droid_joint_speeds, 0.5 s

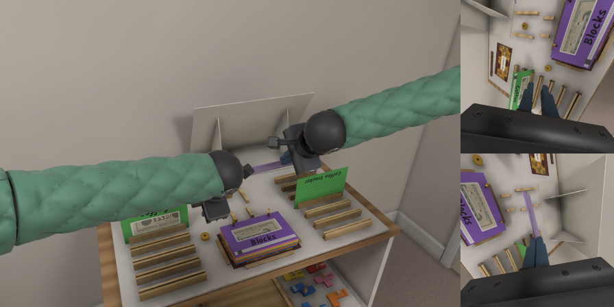R joints 126 35 -120 117 65 -64 1, 799 -85 229, 69 -1 -72, 72 0 69, 0. L joints 121 43 -119 121 70 -65 -7, 765 148 169, 56 0 -83, -83 -1 -56, 16. Torso joints 530. Base. Camera 151 321 702, 80 -31 -52, -37 -93 -1

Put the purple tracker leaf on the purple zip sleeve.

[-0.22, -0.18, -0.09, 0.38, -1.12, -0.51, 0.85, 1.00, -0.08, 0.00, 0.06, -0.55, 0.82, -0.18, -0.83, 0.86, 0.001, 0.000, 0.000, 0.000]
